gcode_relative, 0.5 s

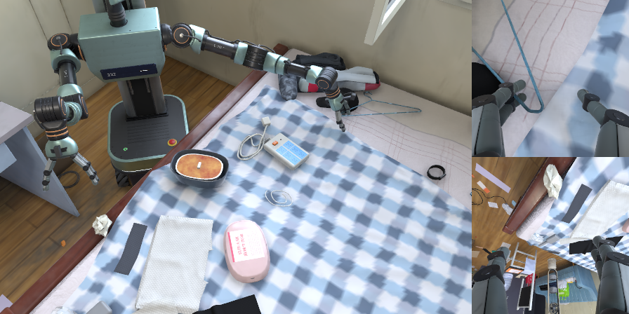R 737 -168 296, 50 0 -87, 0 100 0, 126, tips 0 -75 146, 12 74 147, -12 74 147. L 411 884 36, 21 42 -88, 90 -44 0, 81, tips 0 52 146, 12 -46 147, -12 -46 146. Camera 1536 214 1309, -62 10 -78, 18 98 -1

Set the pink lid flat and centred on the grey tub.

T1 G91 G1 X0.1 Y0.6 Z0.0
T2 G91 G1 X-0.3 Y0.5 Z0.6 A0.0 B0.0 C0.0 S77.8
T2 M100 (thumb) 0.0 -6.7 0.9
